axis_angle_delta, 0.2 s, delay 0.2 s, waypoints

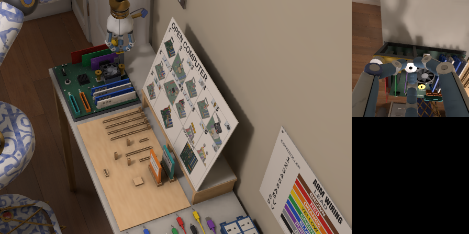R 595 245 109, 0 0 -100, -39 -92 0, 15, tips 0 -15 145, 16 5 146, -11 10 145. Base. Camera 121 -1083 1516, 29 55 -78, 91 -40 6

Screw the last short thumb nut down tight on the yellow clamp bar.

position: 0.1 0.0 0.1; rotation: -0.10 -0.23 -0.97 0.2; gripper: 2.9; thumb: 0.0 3.0 -2.1; index: -4.1 -1.5 -3.4; middle: 3.2 -2.8 -3.4
base: 0.0 0.0 0.0
